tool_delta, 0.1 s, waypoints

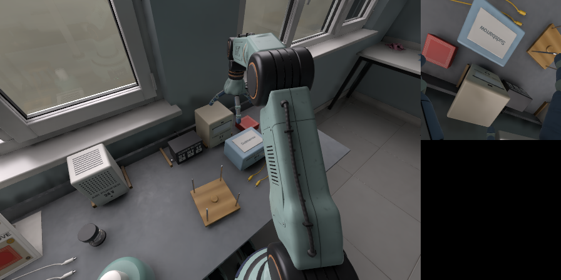R 102 483 620, 1 99 -15, -82 -8 -57, 142, tips 0 -109 127, 94 54 130, -94 54 130. Base. Camera 720, 0 74 68, 100 0 0

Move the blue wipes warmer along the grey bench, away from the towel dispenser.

R564480533502498499500t500500500i501501499m498501498 B500500500
